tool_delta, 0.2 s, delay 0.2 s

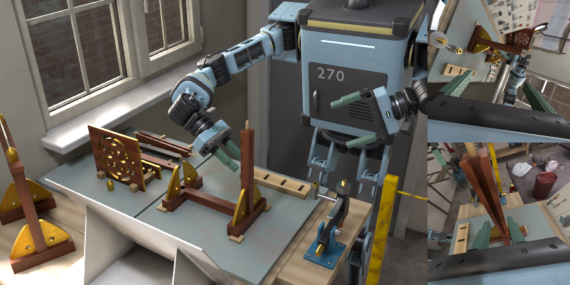R 38 621 994, 68 57 -46, -56 0 -83, 36. L 307 515 988, -90 41 16, -40 -91 7, 110. Base. Camera 824, -2 49 87, 100 5 0

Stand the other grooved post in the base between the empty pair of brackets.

R463487441480489538500 L500500500 B500500500
